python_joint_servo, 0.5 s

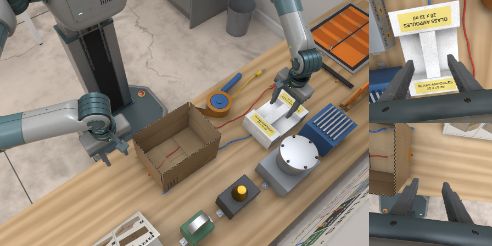R joints 77 44 -76 110 -98 97 65, 574 -228 218, 0 0 -100, -2 -100 0, 50. L joints 88 39 -110 63 -82 71 -66, 734 388 119, 0 0 -100, -100 -1 0, 70. Torso joints 792. Base. Camera 981 -294 1053, -39 32 -87, 61 79 2
right.servo_j([1.342, 0.771, -1.333, 1.919, -1.707, 1.694, 1.138])
right.gripper.move(0.050)
left.servo_j([1.540, 0.677, -1.913, 1.103, -1.426, 1.237, -1.156])
left.gripper.move(0.070)
torso.move(0.792)
base.move(0.000, 0.000, 0.000)

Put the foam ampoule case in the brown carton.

right.servo_j([1.342, 0.771, -1.333, 1.920, -1.707, 1.694, 1.139])
left.servo_j([1.454, 0.648, -1.910, 1.044, -1.444, 1.167, -1.177])
